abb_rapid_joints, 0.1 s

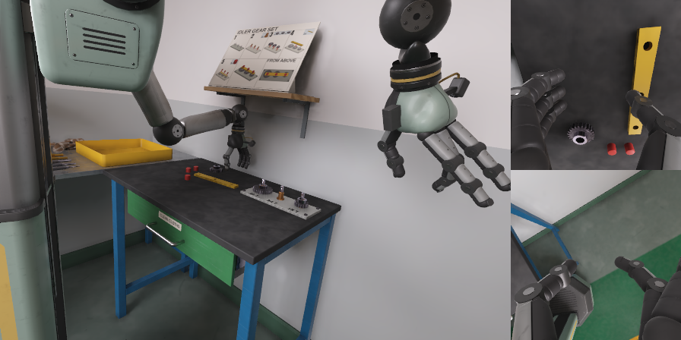R joints 119 87 -115 126 -73 -14 -138, 478 -426 1066, 42 -3 -91, -9 -100 -1, 50, tips 0 -35 145, 23 102 129, 0 33 147, -23 103 129. L joints 23 2 27 84 -27 -107 19, 562 389 859, 2 -1 -100, -94 -33 -1, 80, tips 0 50 145, 23 -47 147, 0 -48 146, -23 -47 147. Torso joints 816. Base. Camera 36 -644 1153, 51 82 -25, 86 -49 11
T_ROB_R: MoveAbsJ [118.5,87.2,-115.0,126.5,-73.4,-14.1,-137.6], vmax, fine, tool0;
T_ROB_R: g_MoveTo 49.5;
T_ROB_R: Set_thumb [0.0,-34.6,144.8];
T_ROB_R: Set_index [23.0,102.4,129.3];
T_ROB_R: Set_middle [0.0,32.6,146.8];
T_ROB_R: Set_ring [-23.0,102.8,128.8];
T_ROB_L: MoveAbsJ [23.3,2.4,27.0,83.8,-27.0,-106.7,19.2], vmax, fine, tool0;
T_ROB_L: g_MoveTo 80.2;
T_ROB_L: Set_thumb [0.0,49.9,145.1];
T_ROB_L: Set_index [23.0,-47.1,146.6];
T_ROB_L: Set_middle [0.0,-47.9,146.4];
T_ROB_L: Set_ring [-23.0,-47.4,146.7];
Set_torso [815.6];
Set_base [0.0,0.0,0.0];

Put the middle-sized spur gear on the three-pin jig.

T_ROB_R: g_MoveTo 49.8;
T_ROB_R: Set_thumb [0.0,-34.3,144.8];
T_ROB_R: Set_index [23.0,103.1,129.4];
T_ROB_R: Set_middle [0.0,32.5,146.7];
T_ROB_R: Set_ring [-23.0,102.7,128.7];
T_ROB_L: MoveAbsJ [23.9,4.3,29.8,82.3,-27.4,-106.2,16.5], vmax, fine, tool0;
T_ROB_L: g_MoveTo 79.5;
T_ROB_L: Set_thumb [0.0,49.5,145.1];
T_ROB_L: Set_index [23.0,-46.7,146.4];
T_ROB_L: Set_middle [0.0,-47.6,146.4];
T_ROB_L: Set_ring [-23.0,-47.8,146.6];
Set_base [0.0,-0.2,0.0];
